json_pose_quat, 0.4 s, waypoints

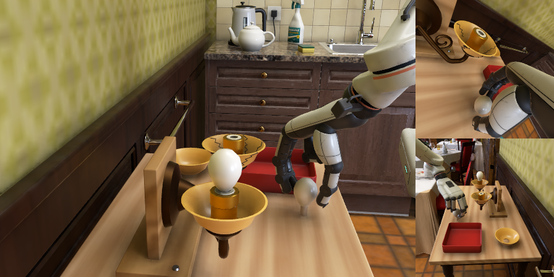R 389 362 57, 0 -2 -100, 84 -54 1, 54, tips 21 29 177, 34 104 178, 9 104 179, -14 58 87, -31 56 81. Camera 332 1119 413, 30 -90 -33, -95 -32 1
{"arm": {"position": [0.389, 0.362, 0.057], "rotation": [0.007, 0.879, 0.477, -0.006], "gripper": 0.054, "thumb": [0.021, 0.029, 0.177], "index": [0.034, 0.104, 0.178], "middle": [0.009, 0.104, 0.179], "ring": [-0.014, 0.058, 0.087], "little": [-0.031, 0.056, 0.081]}}

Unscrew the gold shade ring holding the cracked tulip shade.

{"arm": {"position": [0.389, 0.362, 0.071], "index": [0.034, 0.105, 0.178], "ring": [-0.014, 0.056, 0.093], "little": [-0.030, 0.056, 0.083]}}
